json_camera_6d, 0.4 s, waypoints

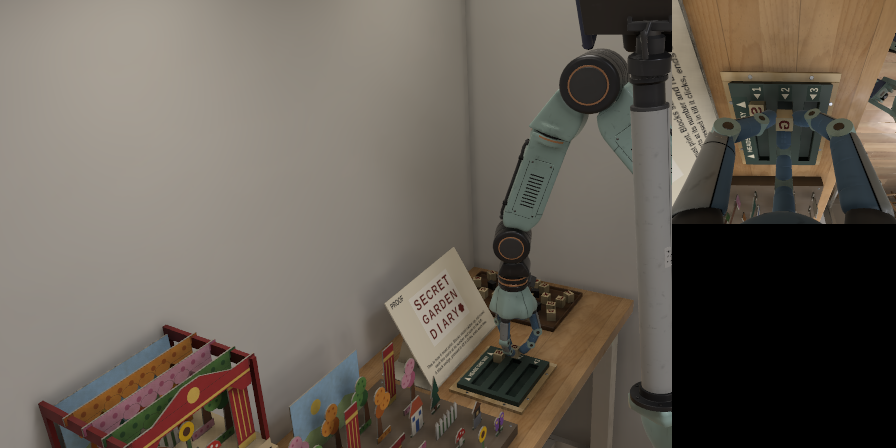R 377 261 1560, 11 91 40, 41 33 -85, 17, tips 0 -18 147, 16 10 147, -11 6 146. Base. Camera 943, -10 -92 -39
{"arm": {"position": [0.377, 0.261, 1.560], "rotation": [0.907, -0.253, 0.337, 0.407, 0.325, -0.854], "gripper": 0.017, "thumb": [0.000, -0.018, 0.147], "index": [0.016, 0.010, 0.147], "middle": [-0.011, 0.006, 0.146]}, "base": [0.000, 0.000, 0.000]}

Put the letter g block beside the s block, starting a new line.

{"arm": {"position": [0.379, 0.274, 1.566], "rotation": [0.898, -0.271, 0.346, 0.424, 0.330, -0.844], "gripper": 0.002, "thumb": [0.000, -0.013, 0.145], "index": [0.010, 0.006, 0.144], "middle": [-0.008, 0.005, 0.144]}, "base": [0.000, 0.000, 0.000]}
